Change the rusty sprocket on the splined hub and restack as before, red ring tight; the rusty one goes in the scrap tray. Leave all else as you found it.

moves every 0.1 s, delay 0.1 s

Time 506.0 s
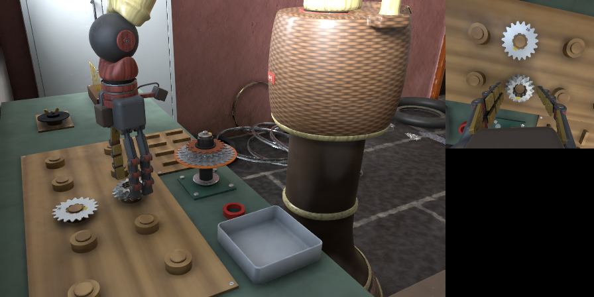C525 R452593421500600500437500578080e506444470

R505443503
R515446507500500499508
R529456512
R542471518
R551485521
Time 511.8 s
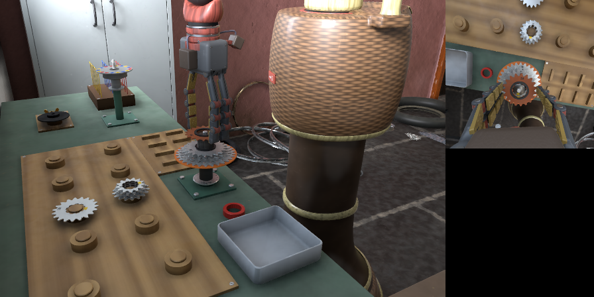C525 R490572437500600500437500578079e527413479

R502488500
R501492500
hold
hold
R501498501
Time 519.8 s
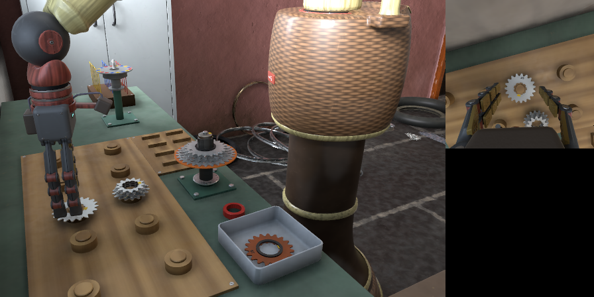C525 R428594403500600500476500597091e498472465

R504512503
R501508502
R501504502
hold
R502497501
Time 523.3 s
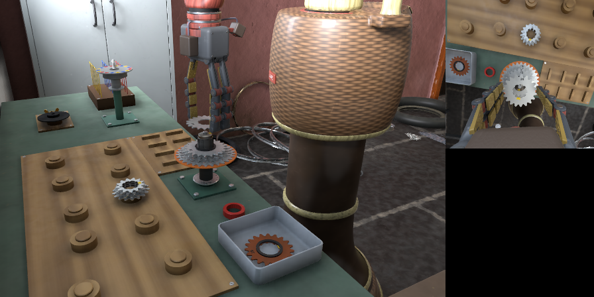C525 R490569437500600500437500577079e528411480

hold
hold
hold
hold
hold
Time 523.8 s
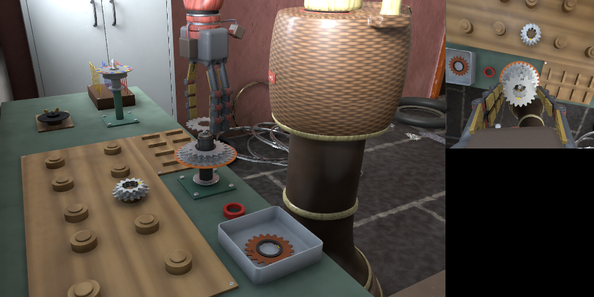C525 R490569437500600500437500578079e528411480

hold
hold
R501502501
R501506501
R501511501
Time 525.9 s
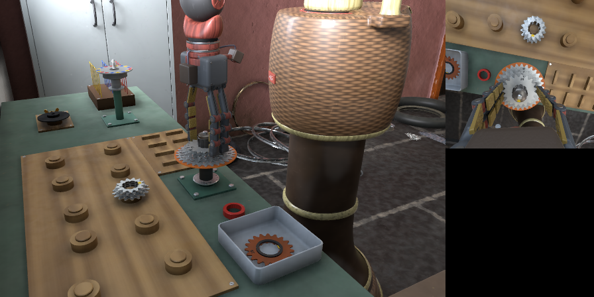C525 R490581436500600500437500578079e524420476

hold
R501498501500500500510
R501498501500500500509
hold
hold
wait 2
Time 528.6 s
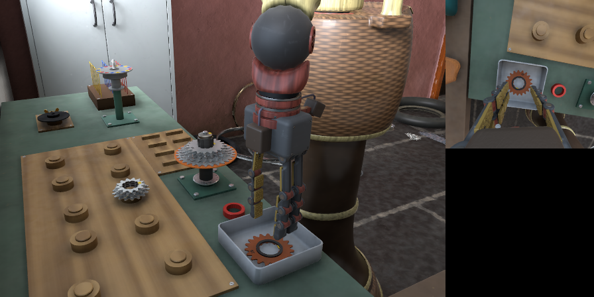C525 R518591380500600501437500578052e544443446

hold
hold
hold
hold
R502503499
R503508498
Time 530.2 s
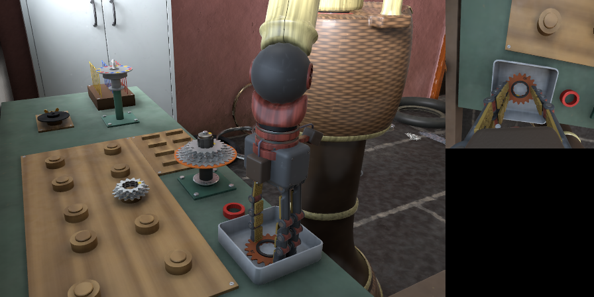C525 R518602379500600500437500578052e543452444

R501500501500500500491
hold
hold
hold
hold
hold
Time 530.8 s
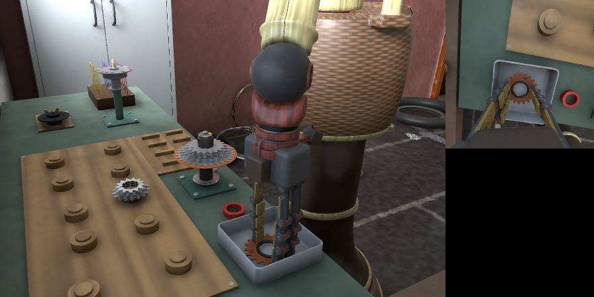C525 R519602379500600500437500577044e543452444

R500500502
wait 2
R501494502
R500486503
R497475508
R494466517
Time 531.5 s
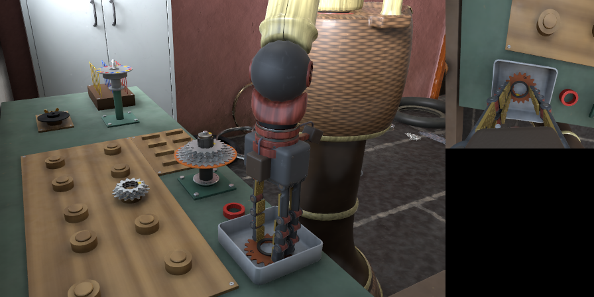C525 R518599380500600500437500578044e543448445

R488460528
R484457536
R481456540
R481457541
R480459542
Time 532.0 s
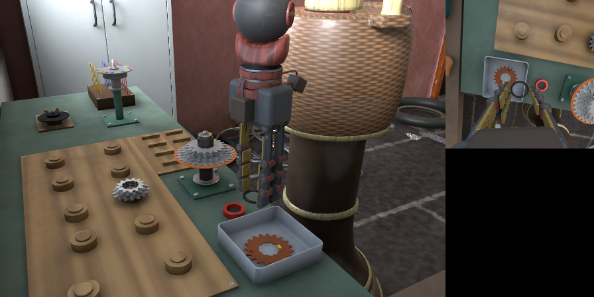C525 R511579395500600499437501578044e540426458

R479464544
R477472548
R476481552
R475490554
R475496552
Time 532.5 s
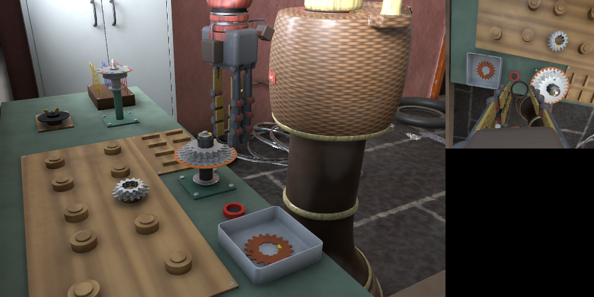C525 R499565419500600499437501578044e534411474

R478499545
R484501536
R491505522
R497508510
hold
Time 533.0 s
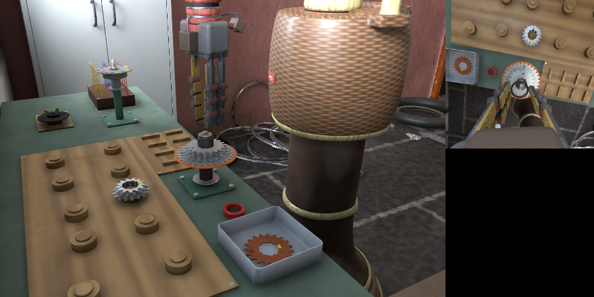C525 R490567437501600499437501578044e529410481

R501501500
hold
hold
hold
R501504502500500500495
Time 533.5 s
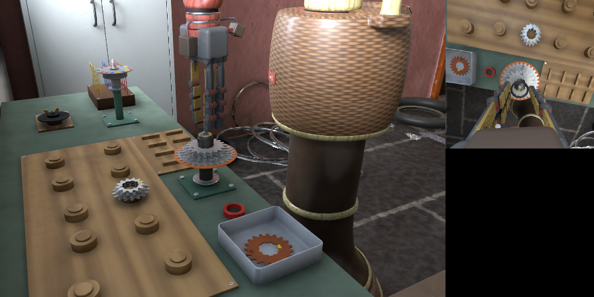C525 R490568436500600500437500578044e529411481

R501510502
R501513502
R500511501
R501508501
R501505501
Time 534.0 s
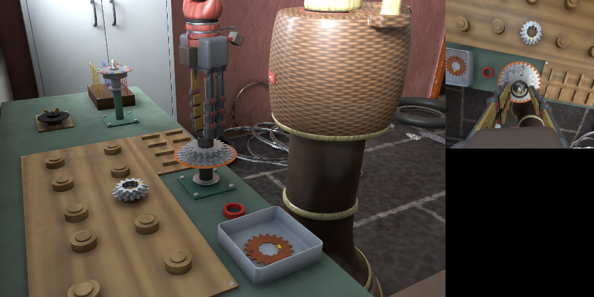C525 R490573437500600500437500578043e527414479

R501502501
R501501501
R501502501
R501502501
hold
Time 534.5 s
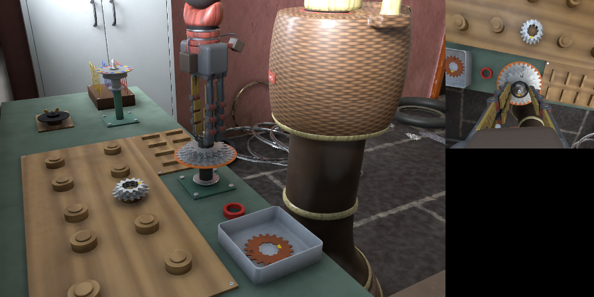C525 R490576436500600500437500578043e526417478

hold
hold
R501501502
R501503502
R501505501
R501504501
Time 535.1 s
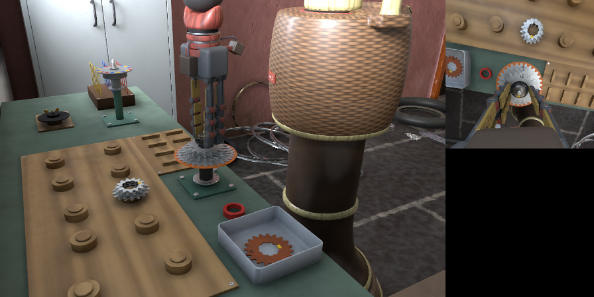C525 R490577437500600500437500578043e526417477

R501502501
hold
hold
R501498501500500500510
hold
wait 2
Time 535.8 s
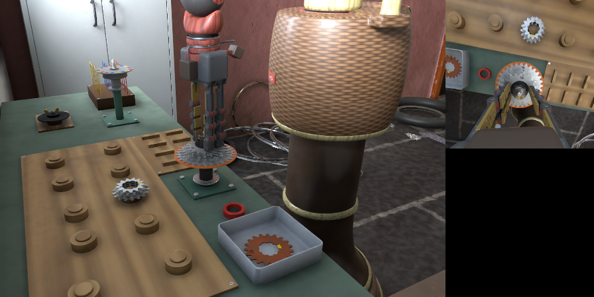C525 R490579436500600500437500578043e525419477

hold
hold
hold
hold
R500497501
R501491501
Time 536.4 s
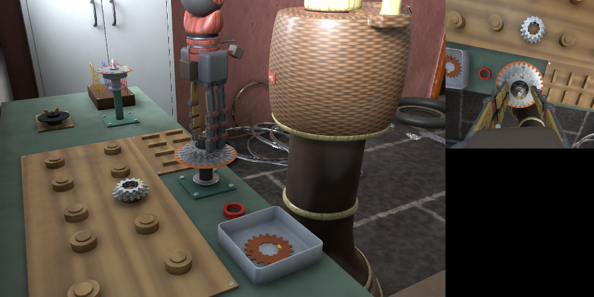C525 R490579436500600500437500578053e525419477

R500483501500500501530
R493471498
R483466495500500500500
R466474487
R453492482
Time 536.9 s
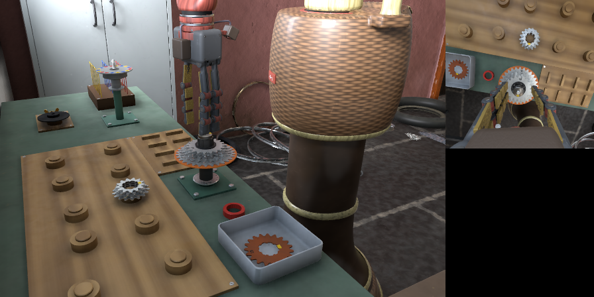C525 R483567434499600500437500578063e525413480

R446509478
R447519478
R453528481
R460532485
R471533490
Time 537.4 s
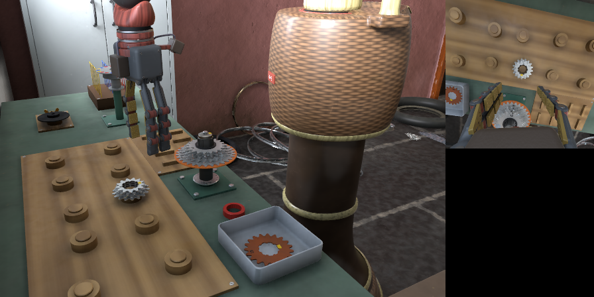C525 R457578423501600501437500578083e510432473

R481530493
R492523497
R498515500
R502506501
R502501501
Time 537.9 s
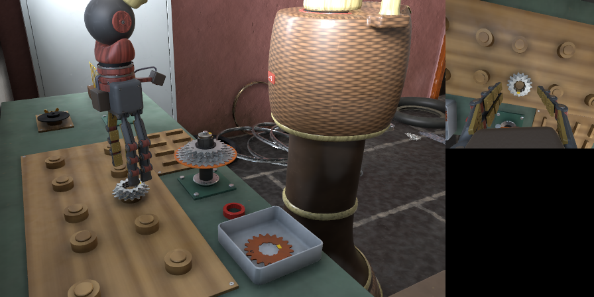C525 R452589421500600501437500578083e506444471

hold
hold
hold
R501503501
R501509502
R502516502
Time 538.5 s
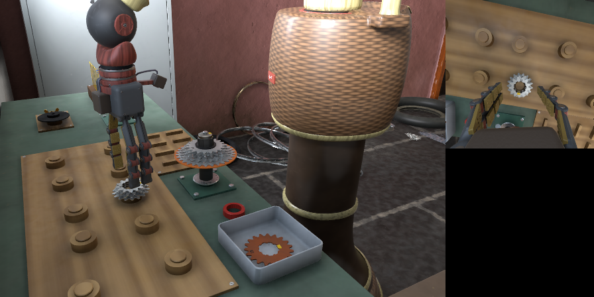C525 R452590420500600500437500578083e506444470

R501519501
R501516501
R501510501
hold
hold
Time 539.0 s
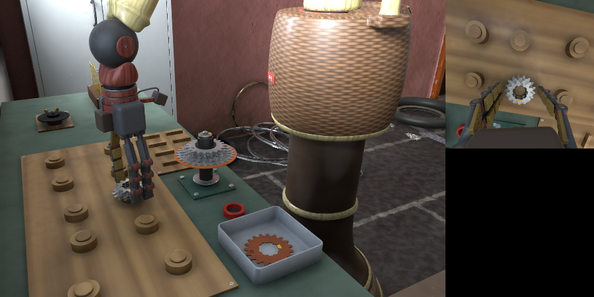C525 R452599420500600500437500578083e505451469

R501498502
R501498502499500500477
hold
hold
R501498501
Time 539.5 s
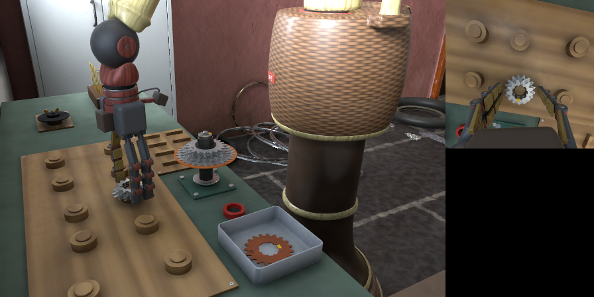C525 R452598421500600500437500578081e505451469

hold
hold
hold
hold
hold
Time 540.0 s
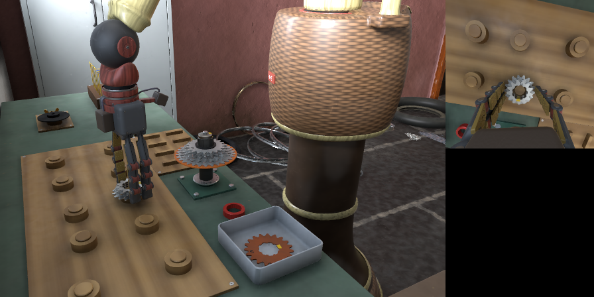C525 R452598421500600500437500578071e505451469

hold
R501492501
R501484501
R504471502
R509460505
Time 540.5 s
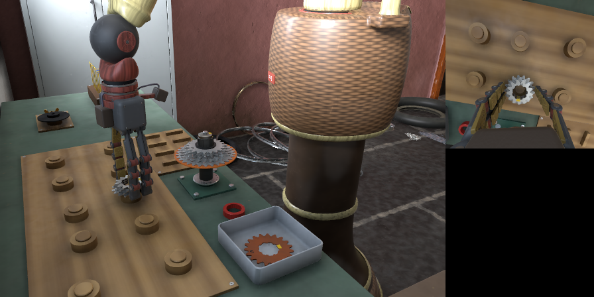C525 R452593421500600499437500578071e506446470

R514452507
R517449508
R523451510
R528456512
R537468515
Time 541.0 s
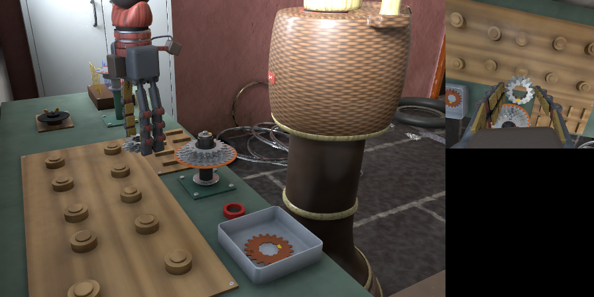C525 R462570425499600499437500578071e515424476

R545480519
R549491521501500499500
R548496520
R542499518
R534501515
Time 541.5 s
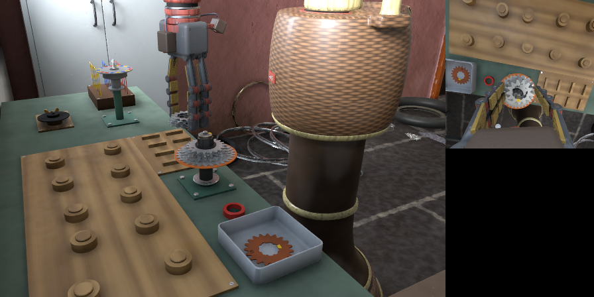C525 R485566434499600499437500578071e527411481

R521505510
R509507505
R502505501
hold
hold
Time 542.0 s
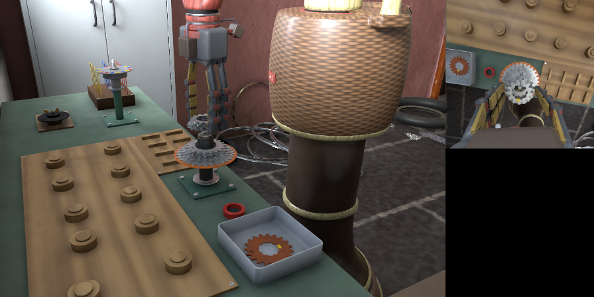C525 R490569436500600500437500578071e528411480

hold
hold
hold
hold
R501502501
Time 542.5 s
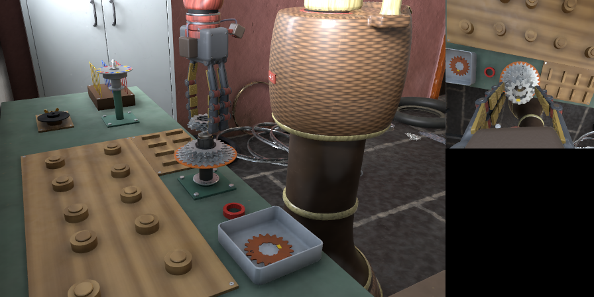C525 R490568436500600500437500578071e528411481

R501507502
R501511502
R501511501
R501509501
R501507501
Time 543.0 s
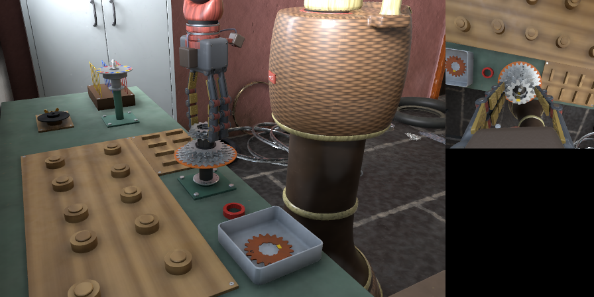C525 R490574436500600500437500578071e527415478

R501504501
R501502501
R501501501
hold
hold
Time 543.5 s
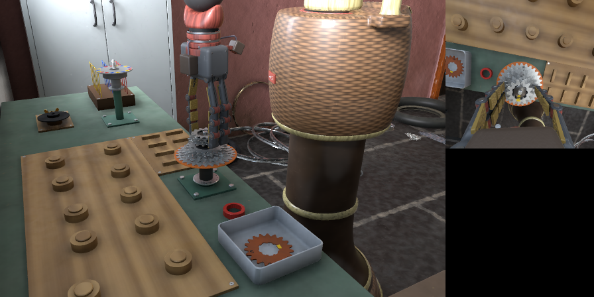C525 R490577436500600500437500578071e526417478

hold
R501500501
R501504501
R501506502
R501505501
R501502501
hold
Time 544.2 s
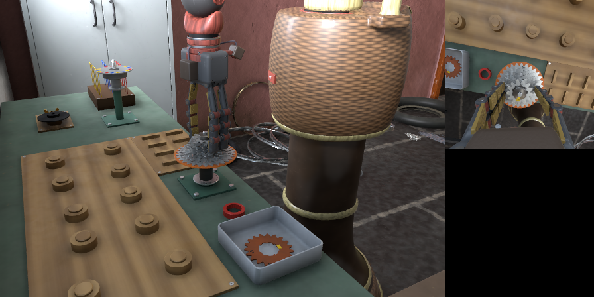C525 R490579436500600500437500578071e525419477

hold
R501499501500500500510
R501499501500500500509
hold
hold
hold
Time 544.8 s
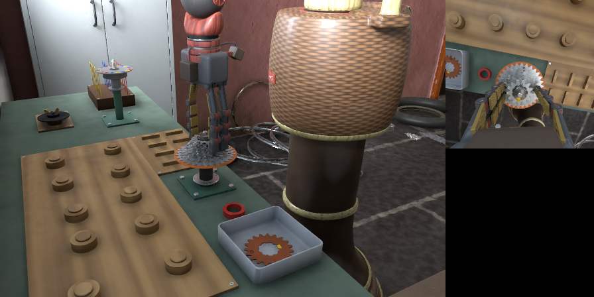C525 R490580436500600500437500578076e525419476

hold
R500494502
R500487502
R502476498500500500478
R506466492
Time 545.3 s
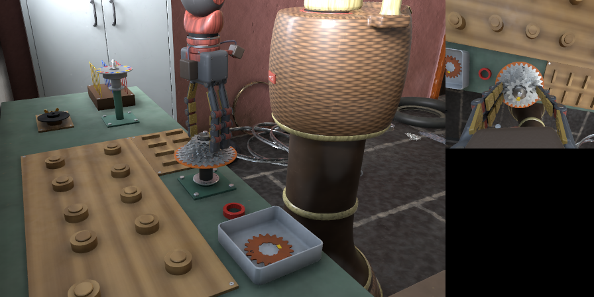C525 R490578436500600500437500578080e526418477

R512467479
R519479463
R525494452
R526504449
R522512457
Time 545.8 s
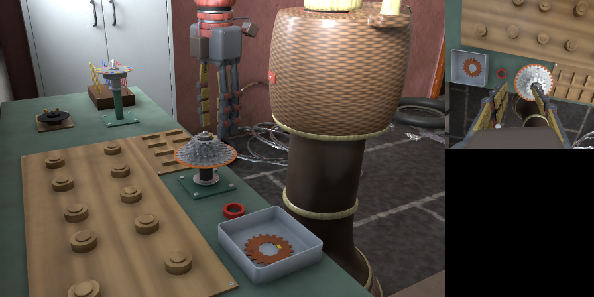C525 R498567420500600500437500578058e535415471

R516519470499500500500
R509521485
R504517496
R501509501
R501503503
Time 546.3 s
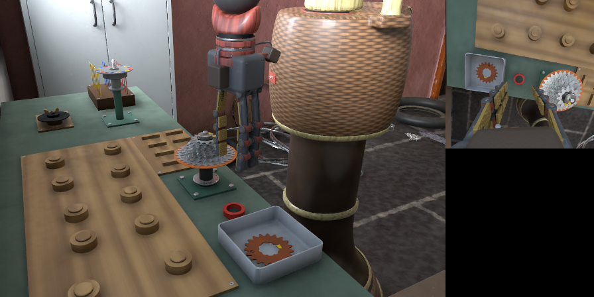C525 R504576408500600501437500578058e536423463

hold
hold
hold
hold
R501499501500494500500
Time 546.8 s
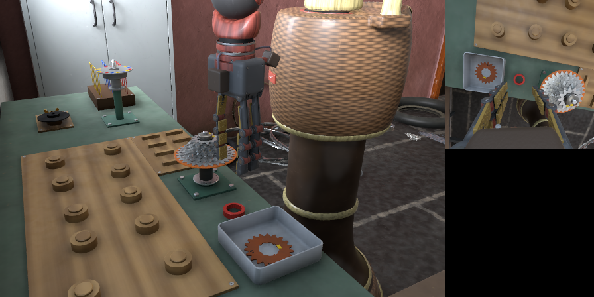C525 R504577408500600500437500578058e536423463

R501500501500487500500
R501501501500474500500
R501501501500463500500
R502502501500454500500
R502503501500449500500
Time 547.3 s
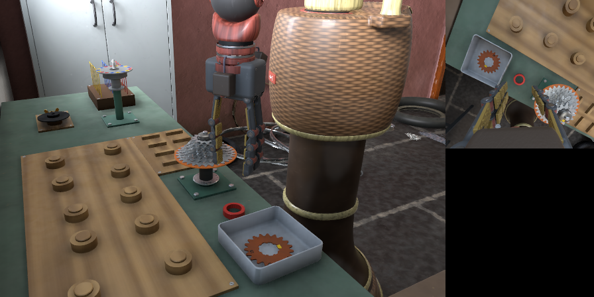C525 R504578408500600500407500537058e536424463

R502504501500447500500
R501505501500449500500
R501511501500458500500
R501518500499469500500
R501528500499483500500
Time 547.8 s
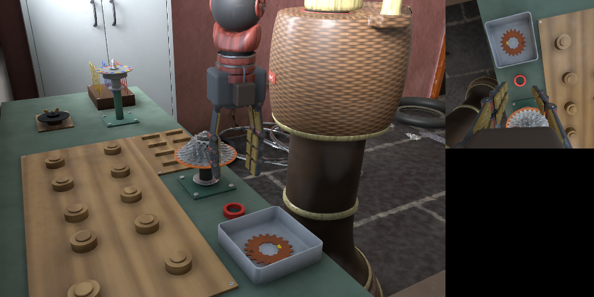C525 R505583408500600501407500464058e535426461

R501534501
R501535502
R501530501
R501521502
R501513502500500501474
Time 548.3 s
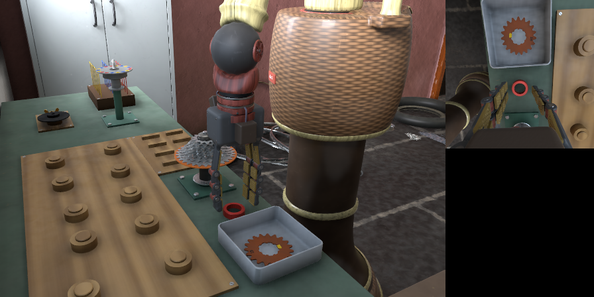C525 R505600408500600500411500455058e532441456

hold
R501500501
R501498501499500500500
hold
hold
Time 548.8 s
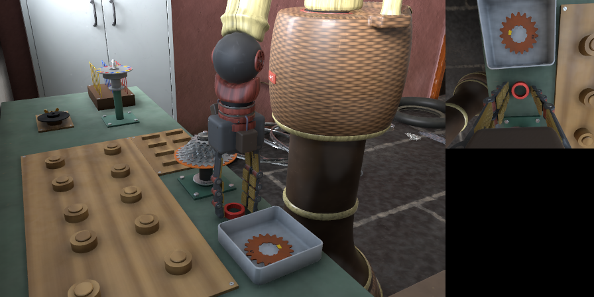C525 R505602408500600500411500455049e532442455

hold
hold
hold
hold
hold
